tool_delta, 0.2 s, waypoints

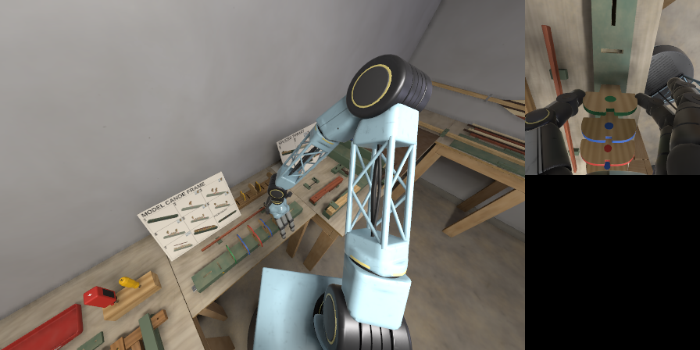R 70 849 451, 1 100 0, 62 -1 -78, 80, tips 0 -56 176, 30 95 176, 0 47 178, -30 95 176. Base. Camera 951, 0 74 67, 100 0 0

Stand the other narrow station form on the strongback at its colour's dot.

R500500506500500500485t500530496i500500500m500457488r500500500 B500500500
